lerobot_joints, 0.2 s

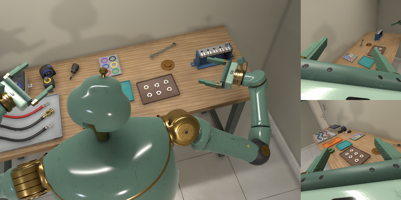R joints -34 47 58 103 -62 87 -103, 343 -472 213, 67 74 -7, 75 -67 2, 110. L joints 36 51 4 140 -109 62 -38, 423 163 379, 55 -83 -7, -78 -48 -40, 110. Torso joints 307. Base. Camera -338 -39 1186, 54 -14 -83, -34 -94 -6
{"right_j1.pos": -33.9, "right_j2.pos": 47.4, "right_j3.pos": 57.6, "right_j4.pos": 102.6, "right_j5.pos": -61.9, "right_j6.pos": 87.4, "right_j7.pos": -103.1, "right_grip.pos": 100, "left_j1.pos": 36.3, "left_j2.pos": 50.8, "left_j3.pos": 3.6, "left_j4.pos": 140.1, "left_j5.pos": -108.8, "left_j6.pos": 62.2, "left_j7.pos": -37.5, "left_grip.pos": 100, "t1.pos": 306.5, "forward.pos": 0.0, "left.pos": 0.0, "turn_left.pos": 0.0}

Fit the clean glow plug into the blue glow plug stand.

{"right_j1.pos": -33.1, "right_j2.pos": 48.1, "right_j3.pos": 55.9, "right_j4.pos": 103.8, "right_j5.pos": -62.6, "right_j6.pos": 86.3, "right_j7.pos": -104.0, "right_grip.pos": 96, "left_j1.pos": 36.2, "left_j2.pos": 50.8, "left_j3.pos": 3.6, "left_j4.pos": 140.0, "left_j5.pos": -108.7, "left_j6.pos": 62.2, "left_j7.pos": -37.7, "left_grip.pos": 100, "t1.pos": 306.5, "forward.pos": 0.0, "left.pos": -0.2, "turn_left.pos": 0.0}
